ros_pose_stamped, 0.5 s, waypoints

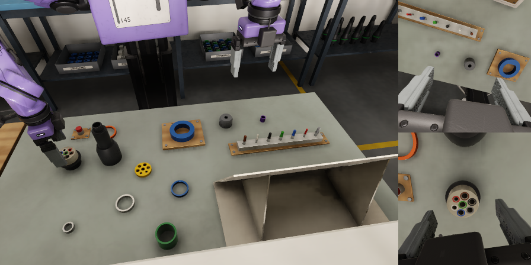R 522 -301 79, 0 0 -100, 99 17 0, 94. L 545 255 269, 0 0 -100, 0 -100 0, 94. Base. Camera 1044 -5 601, -67 15 -72, 23 97 -2
right_pose: {position: {x: 0.5222, y: -0.3009, z: 0.0788}, orientation: {x: 0.644, y: 0.765, z: -0.001, w: 0.001}}
right_gripper: {position: 0.0940}
left_pose: {position: {x: 0.5452, y: 0.2547, z: 0.2693}, orientation: {x: -1.000, y: 0.000, z: 0.000, w: 0.000}}
left_gripper: {position: 0.0940}
base: {forward: 0.0000, left: 0.0000, turn_left: 0.000}

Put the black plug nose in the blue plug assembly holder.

right_pose: {position: {x: 0.5198, y: -0.2947, z: 0.0485}, orientation: {x: 0.644, y: 0.765, z: 0.003, w: 0.000}}
right_gripper: {position: 0.0800}
left_pose: {position: {x: 0.5451, y: 0.2549, z: 0.2692}, orientation: {x: -1.000, y: 0.000, z: 0.000, w: 0.000}}
base: {forward: 0.0001, left: 0.0000, turn_left: 0.000}
